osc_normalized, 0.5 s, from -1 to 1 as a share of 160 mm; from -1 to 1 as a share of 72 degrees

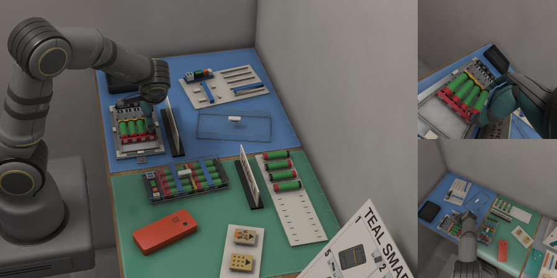R 340 244 46, 0 -6 -100, 1 100 -6, 40, tips 12 4 105, 13 75 106, 6 37 55. Base. Camera 223 -973 1043, 16 74 -66, 98 -21 1

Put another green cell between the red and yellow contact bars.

[0.001, -0.012, -0.044, 0.033, -0.004, 0.000, 0.38, -0.001, -0.026, -0.004, -0.002, 0.025, -0.002, 0.000, 0.000, 0.000, 0.000, 0.000, 0.000]
